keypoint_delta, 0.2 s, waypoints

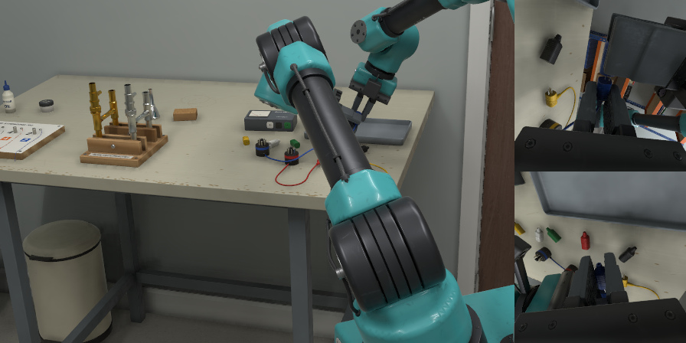R 202 610 1783, -41 91 10, 89 42 -17, 14. L 183 614 1723, 90 41 -17, 40 -91 -9, 13. Camera 699, -2 39 92, 100 5 0

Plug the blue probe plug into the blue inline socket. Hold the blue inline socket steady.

R500500500512506497487494502 L500500503495512501505488499
